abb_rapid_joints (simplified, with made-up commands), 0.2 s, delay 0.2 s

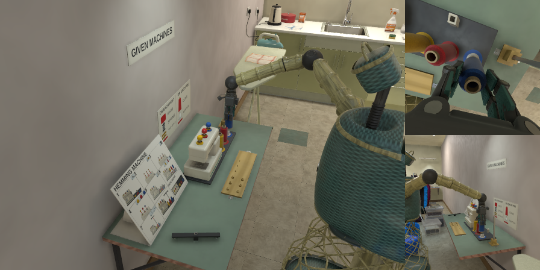R joints 120 45 38 81 -63 -65 9, 847 -442 904, 0 0 -100, 21 -98 0, 48. Torso joints 610. Base. Camera 96 1275 1933, 41 -74 -54, -87 -49 2
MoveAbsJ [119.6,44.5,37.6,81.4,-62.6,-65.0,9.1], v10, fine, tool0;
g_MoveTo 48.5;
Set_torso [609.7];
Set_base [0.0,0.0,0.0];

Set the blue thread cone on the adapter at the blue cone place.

MoveAbsJ [119.0,43.9,37.7,80.8,-62.4,-64.4,9.1], v20, fine, tool0;
g_MoveTo 41.7;
